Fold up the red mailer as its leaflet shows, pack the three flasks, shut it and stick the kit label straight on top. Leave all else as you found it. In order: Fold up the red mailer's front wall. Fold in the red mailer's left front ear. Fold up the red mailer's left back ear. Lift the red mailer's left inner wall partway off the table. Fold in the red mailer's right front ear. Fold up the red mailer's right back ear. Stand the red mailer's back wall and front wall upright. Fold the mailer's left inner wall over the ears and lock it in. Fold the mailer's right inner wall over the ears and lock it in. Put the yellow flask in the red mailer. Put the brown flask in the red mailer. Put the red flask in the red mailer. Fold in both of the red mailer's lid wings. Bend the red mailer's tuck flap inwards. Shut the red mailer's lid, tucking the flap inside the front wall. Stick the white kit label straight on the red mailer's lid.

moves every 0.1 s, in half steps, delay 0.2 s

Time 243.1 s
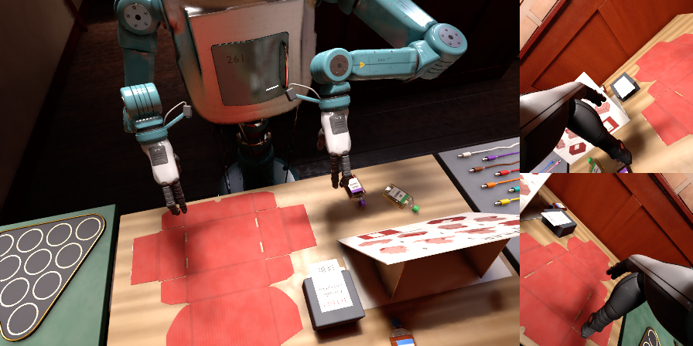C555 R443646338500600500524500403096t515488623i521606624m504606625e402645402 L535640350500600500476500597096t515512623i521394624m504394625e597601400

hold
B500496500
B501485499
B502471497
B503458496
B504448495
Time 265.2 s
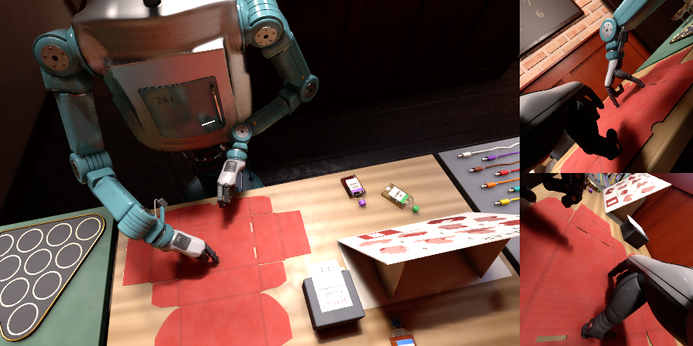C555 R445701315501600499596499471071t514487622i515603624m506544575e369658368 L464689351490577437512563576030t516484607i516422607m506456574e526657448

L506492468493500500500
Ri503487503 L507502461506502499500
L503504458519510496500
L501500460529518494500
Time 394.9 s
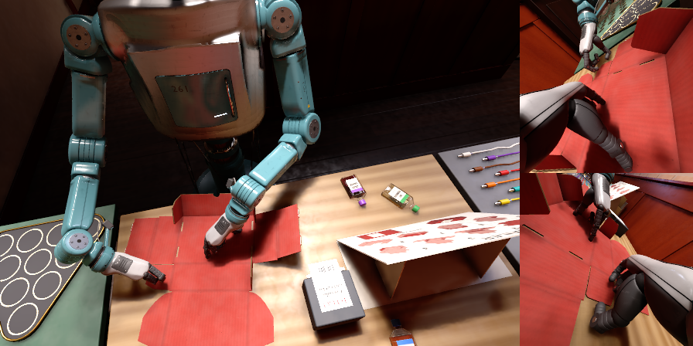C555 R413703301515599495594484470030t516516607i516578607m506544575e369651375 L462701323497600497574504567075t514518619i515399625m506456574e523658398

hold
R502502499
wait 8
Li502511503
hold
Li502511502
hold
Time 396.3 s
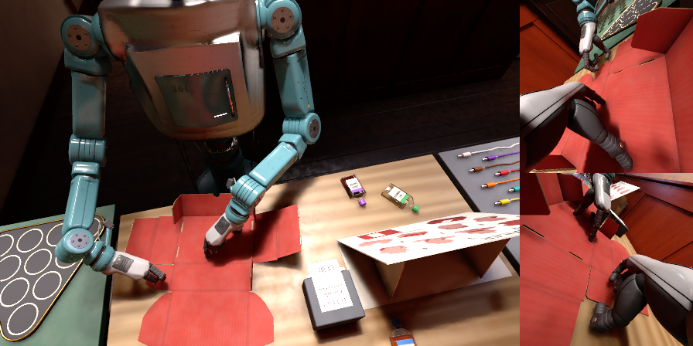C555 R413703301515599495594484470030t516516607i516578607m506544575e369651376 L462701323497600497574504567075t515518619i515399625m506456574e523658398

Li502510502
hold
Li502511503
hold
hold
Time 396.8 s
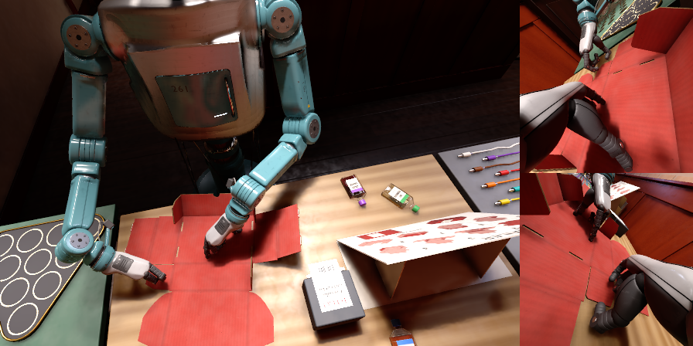C555 R413703301515599495594484470030t516516607i516578607m506544575e369651376 L462701323497600497574504567075t515518619i516399625m506456574e523658398

hold
Li501510502
hold
hold
Li501509502
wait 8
Li501510502
hold
hold
hold
hold
Li502511502
hold
hold
hold
Lt499498501
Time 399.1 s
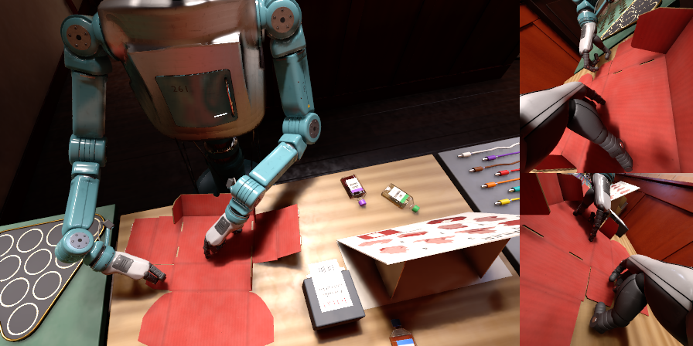C555 R413703301515599495594484470030t516516607i516578607m506544575e369651376 L462701323497600497574504567075t515518619i516399625m506456574e523658398

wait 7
R502512499498500497500
R503518498498500492500
R509512499498500492500
R511506498498500492500
R513504499498500489500
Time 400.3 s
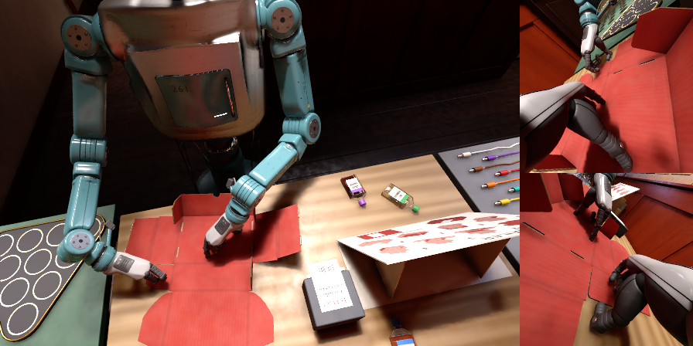C555 R414704301518598494593481470030t516516607i516578607m506544575e369651376 L462701323497600497574504567075t515518619i516399625m506456574e523658398

R512504500498500489500
R512500500496500486500
R510496501496500481500
R508488502494500478500
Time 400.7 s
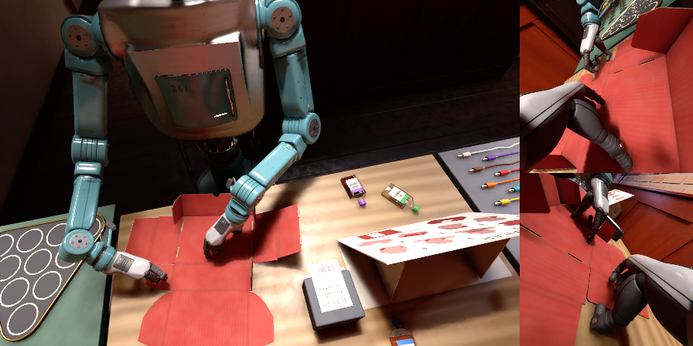C555 R415703301525596491592473470032t515514607i516578607m506544575e370652377 L462701323497600497574504567075t514518619i515399625m506456574e523658398

R508482505493500476500
R509478504493500476500t502503499
R511476503494500475500
R514474501493500474500t503503499
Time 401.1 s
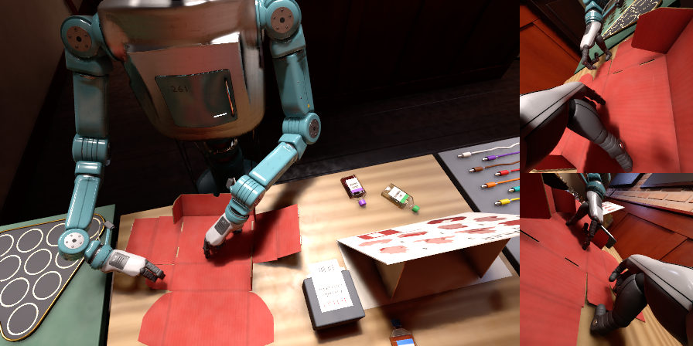C555 R416700301538592487587460472032t514514608i516578607m506544575e369654380 L462701323497600497574504567075t514518619i515399625m506456574e523658398

R517472501492500472500t504503499
R523472503491500470500
R527476502491500470500 L507532508508500493500
R538480501494498475500
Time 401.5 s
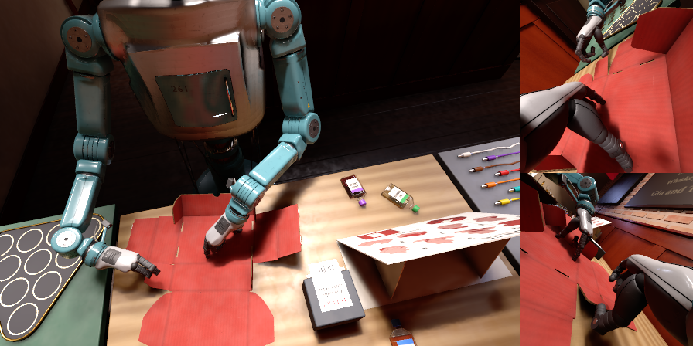C555 R417693301554582482578443475030t515516607i516578607m506544575e370655382 L462701323497600497574504567076t514518619i515399625m506456574e524658398

R546484498497498483500t503500500 Lt500498501
R537496499498500489500t503498501
hold
R512514500t501494502
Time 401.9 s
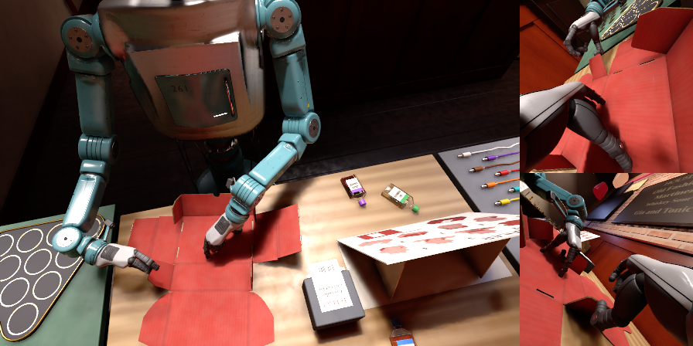C555 R423685301566572479569431478025t517521605i516578607m506544575e373656382 L462701323497600497574504567076t514518619i515399625m506456574e523658398

Rt500492502
Rt500491502
Rt499490502 Lt501498501
Rt499489502 Li501511503
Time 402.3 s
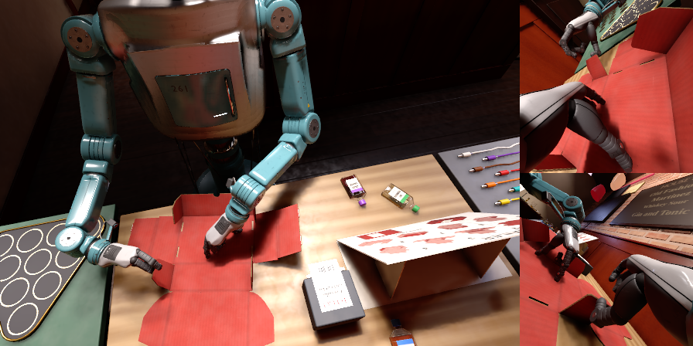C555 R423685301566572478568431478025t518521606i516578607m506544575e374656382 L462701323497600497574504567076t514518619i515399625m506456574e523658398

hold
Rt499490501
Rt499490501
Li502511502
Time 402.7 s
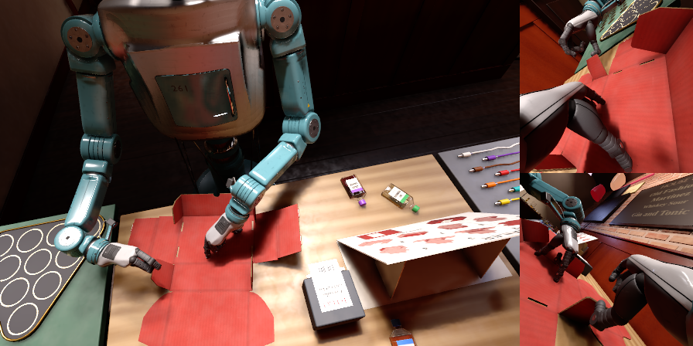C555 R423685301566572478569431478029t517517607i516578607m506544575e373656382 L462701324497600497574504567075t514518619i515399625m506456574e523658398

Rt499491500
hold
Rt499495499 Lt502498501
hold
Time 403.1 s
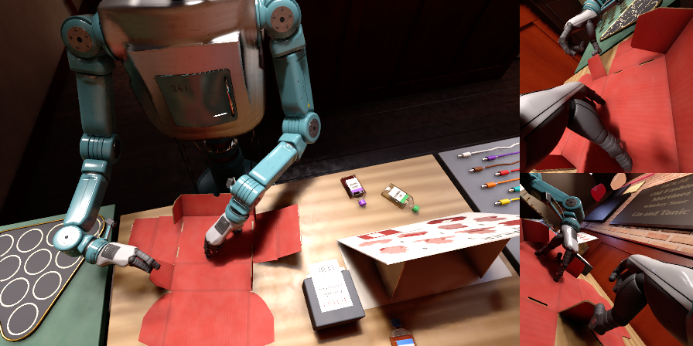C555 R422684301565573478569431477034t516513608i516578607m506544575e373656382 L462701324497600497574504567075t514518619i515399625m506456574e523658398

Rt500498499
hold
Rt500499499
hold
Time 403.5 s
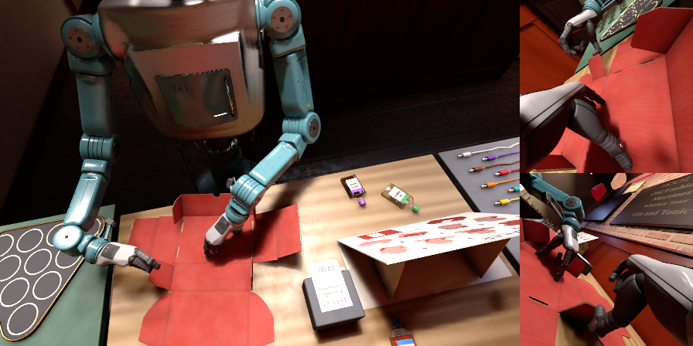C555 R423685301565573478569431477033t515513608i516578607m506544575e373656382 L462701324497600497574504567075t514518619i515399625m506456574e523658398

hold
Rt501498499
hold
hold
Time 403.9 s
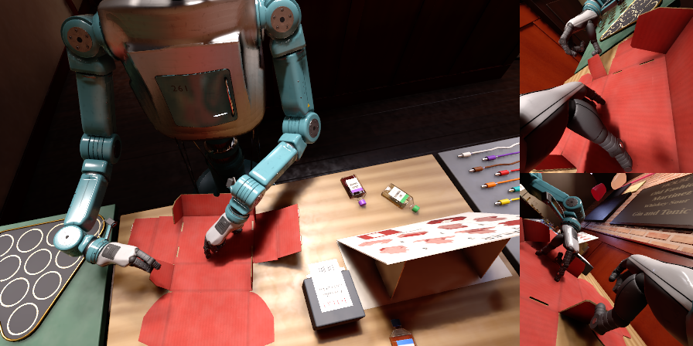C555 R423685301565573479569431477031t515515607i516578607m506544575e373656382 L462701324497600497574504567075t514518619i515399625m506456574e523658398

hold
Rt500496500 Lt502499501
Li502511503
Rt500495500
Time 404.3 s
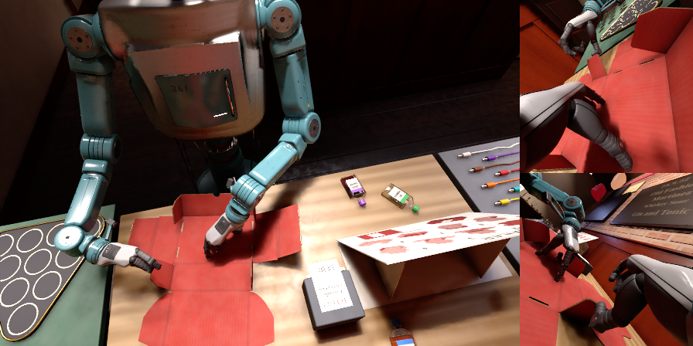C555 R423685301566572478569431478030t516517607i516578607m506544575e373656382 L462701323497600497574504567075t514518619i515399625m506456574e523658398

hold
hold
Li502511502
Rt500494501 Li502510502
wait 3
Li502511502
hold
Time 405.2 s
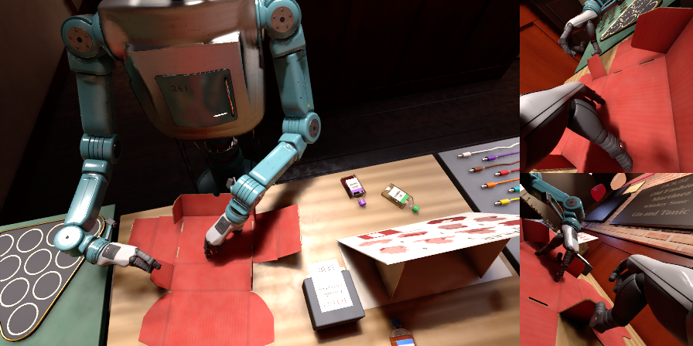C555 R423685301566572478569431478030t516516607i516578607m506544575e373656382 L462701323497600497574504567076t515518619i516399625m506456574e523658398

Rt499494500
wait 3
Rt500494500
hold
hold
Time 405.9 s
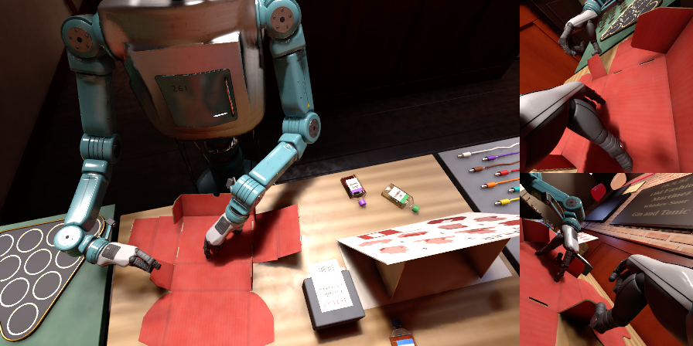C555 R423685301565572478569431477031t516515607i516578607m506544575e373656382 L462701323497600497574504567076t515518619i516399625m506456574e523658398

hold
hold
hold
hold
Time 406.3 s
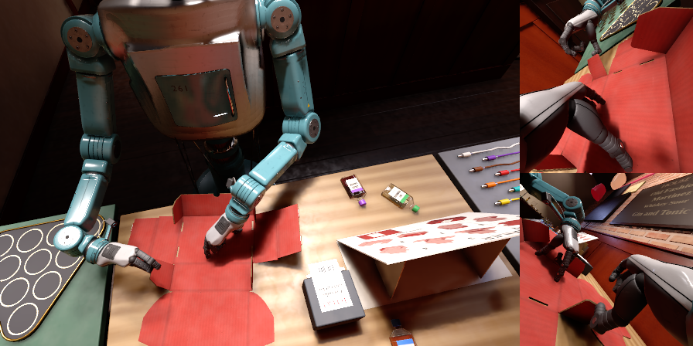C555 R423685301565573478569431477032t516515607i516578607m506544575e373656382 L462701323497600497574504567076t515518619i516399625m506456574e523658398

hold
hold
hold
Rt500496499
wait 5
Rt500496499
Rt500497499
hold
hold
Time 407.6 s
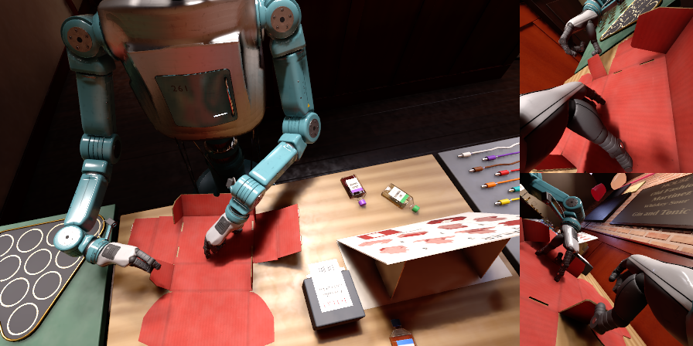C555 R423685301565573478569431477031t516516607i516578607m506544575e373656382 L462701323497600497574504567076t515518619i516399625m506456574e523658398

hold
hold
Rt500495500
R518516499
R532508499500498496500
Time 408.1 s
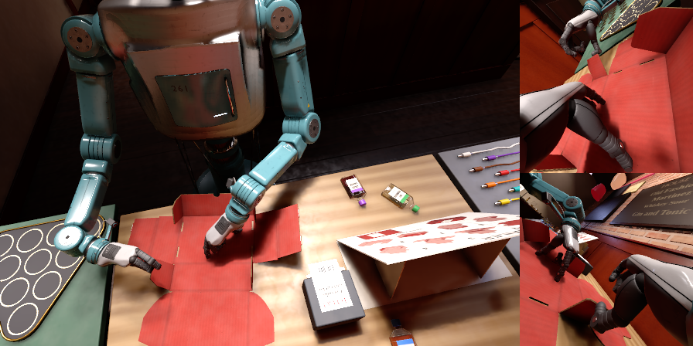C555 R423685301566572478569431477030t516516607i516578607m506544575e373656382 L462701323497600497574504567076t515518619i516399625m506456574e523658398

R546504498499498498500
R550508498500500504500e510504501
R550518498506500513500t500493500e502500499
R545512496507500519500e502494492
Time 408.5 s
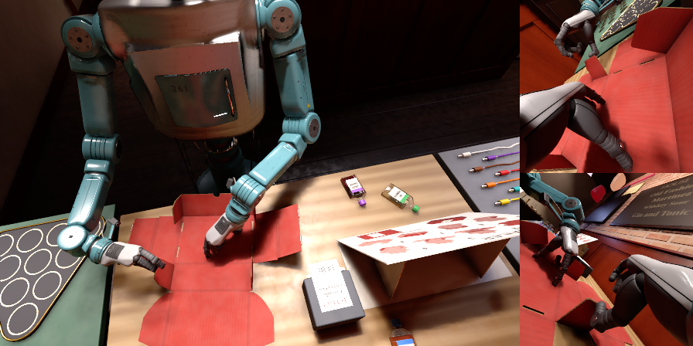C555 R430685301564574479570432478033t516513608i516578607m506544575e375657382 L462701323497600497574504567076t515518619i516399625m506456574e524659398

R543518497509500527500t500499499
R543528497511500533500 Li501511503
R545534496510500536500t500501498
R549540496511500538500t500501498 Lt500498500i500511502
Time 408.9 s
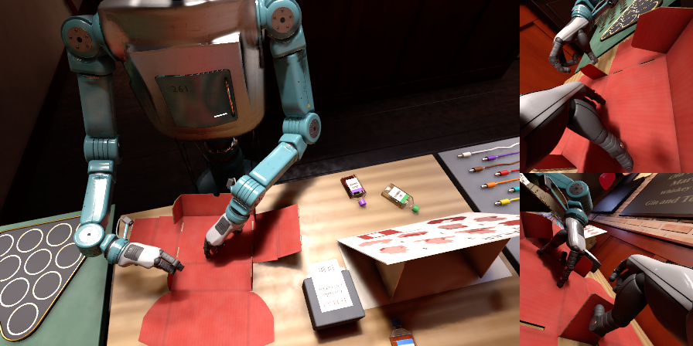C555 R439689301549586485582449474034t516512608i516578607m506544575e376655379 L462701323497600497574504567076t515518619i516399625m506456574e524658398

R546546495513502537500t500501498e521478461
R539552495513502537500e523474458 Lt500498501
R524550497511500533500
R515536498506500522500
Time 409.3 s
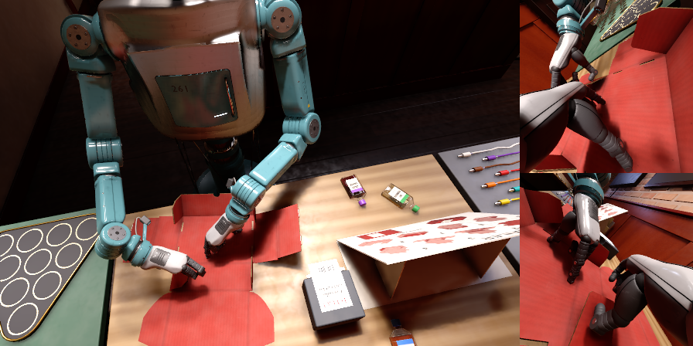C555 R446697301527596492591472470032t516515607i516578607m506544575e381651371 L462701323497600497574505567075t515518619i515399625m506456574e524658398

R506522499502500511500
R503518501502500503500
Rt500499499
hold
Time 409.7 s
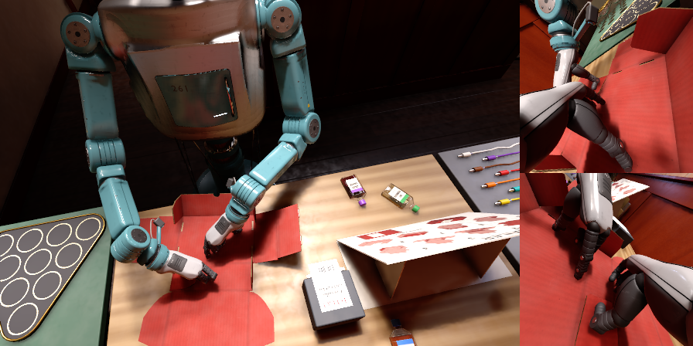C555 R448702301513599495594486469031t516515607i516578607m506544575e384649369 L462701324497600497574504567075t514518619i515399625m506456574e523658398

R493500500503500493500
R469468500507502484500 Li502511503
R442440498512506477500t501498499
R420440499514512473500 Lt501498501
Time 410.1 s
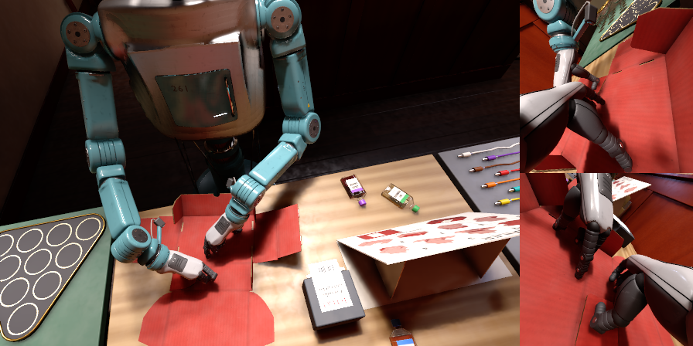C555 R447701301515599497594485469031t516516607i516578607m506544575e382649369 L462701323497600497574505567075t514518619i515399625m506456574e524658398

R415450498515518475500t500499500
R421458494519520477500t499500500
R428460490521520480500
R434460488523520479500
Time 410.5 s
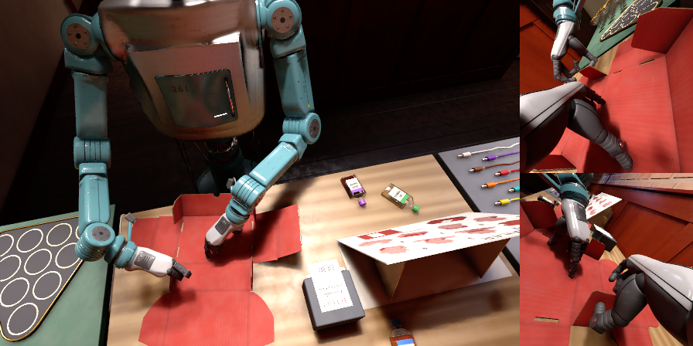C555 R430687301534594505585472455031t516515607i516578607m506544575e369650373 L462701323497600497574504567075t515518619i516399625m506456574e524658398

R445466494524520481500
R457476503525520487500 Li501510502
R470486511526520489500
R473490514527522491500
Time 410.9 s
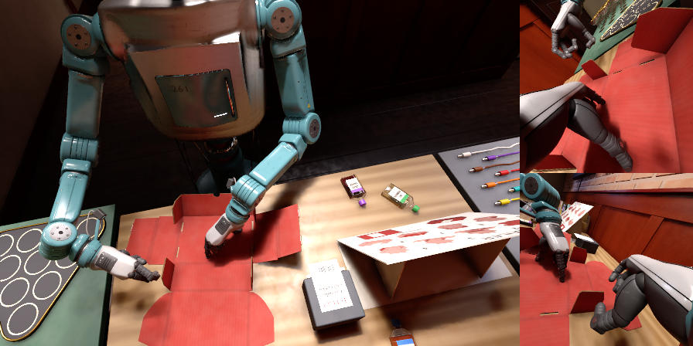C555 R419680300546588513574470440031t515515607i516578607m506544575e363648375 L462701323497600497574504567075t515518619i516399625m506456574e524658398

R474490516527522491500
R474490516527520491500
R481494514521516492500
R491498505512508497500
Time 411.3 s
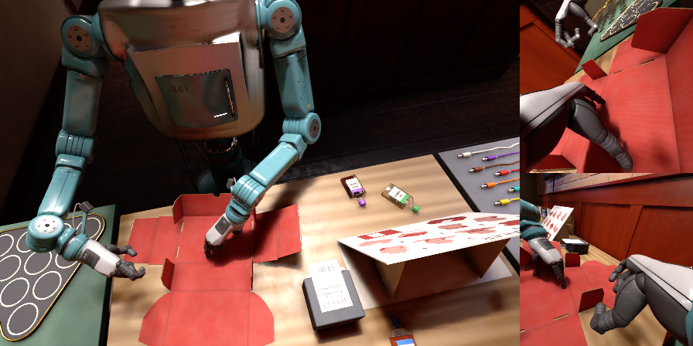C555 R414676304555581521562478424031t515515607i516578607m506544575e358650380 L462701323497600497574505567075t515518619i515399625m506456574e524658398

Li501511502
R501502497500500500500
hold
Lt500498501
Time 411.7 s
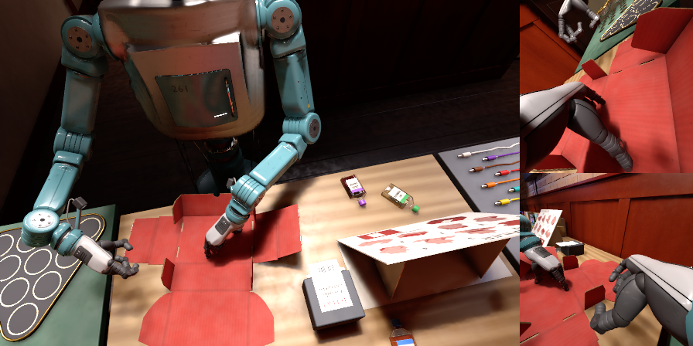C555 R412675306558578525557483419031t515515607i516578607m506544575e357650382 L462701323497600497574505567075t515518619i515399625m506456574e524658398

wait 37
Lt501498501
hold
hold
hold
hold
hold
hold
hold
hold
hold
hold
hold
hold
hold
hold
Rt501500501i500501501
Rt501493507i500511505m499502509
Rt502479512i501529506m498520530
Rt501464508i503543501m497558539
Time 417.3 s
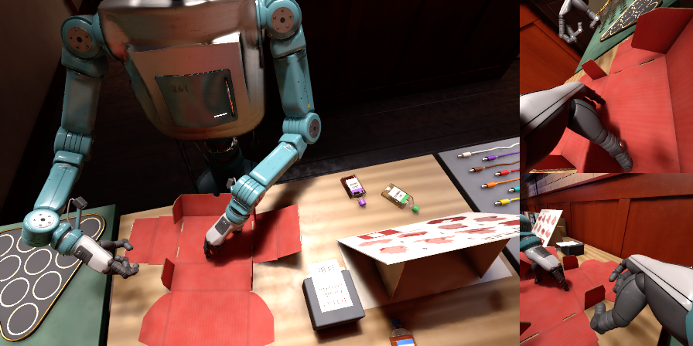C555 R412676306558578524557483420034t516514609i516581609m506544576e357650382 L462701323497600497574505567075t515518619i515399625m506456574e524658398

Rt499457493i505538495m499580524
Rt496468488m500563505
Rt498483490i503509496m501533494
Rm500513494
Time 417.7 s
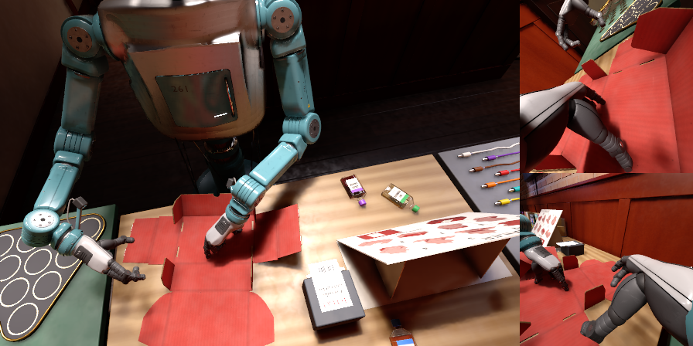C555 R412676306558578524557483420096t517476615i519624610m504608616e357650382 L462701323497600497574505567075t515518619i515399625m506456574e524658398

Rt501498497m500507497
hold
hold
hold
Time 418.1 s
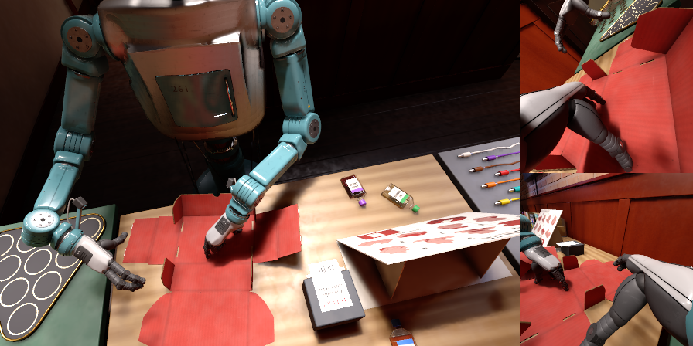C555 R412676306558578524557483420096t515464606i521629607m504630608e357650382 L462701323497600497574505567075t515518619i515399625m506456574e524658398

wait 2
R508506498512506493500
R514510496522512487500
R517514497527514483500 Lt500498501
R517514497526512482500
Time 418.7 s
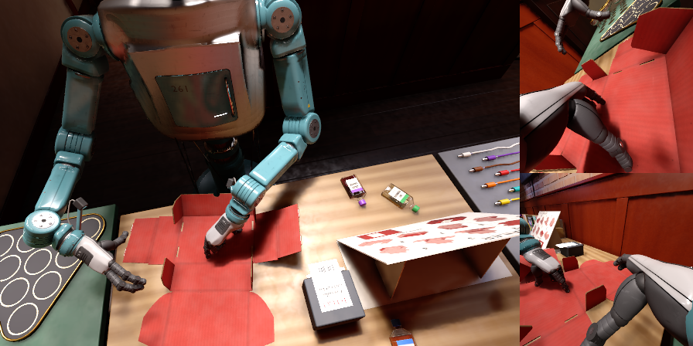C555 R414676306564571528551488415096t515464606i521629607m504630608e358650382 L462701323497600497574505567075t515518619i515399625m506456574e524658398

R517514497526512482500
R517514497527514483500
R518514499527514483500
R516514500527514483500
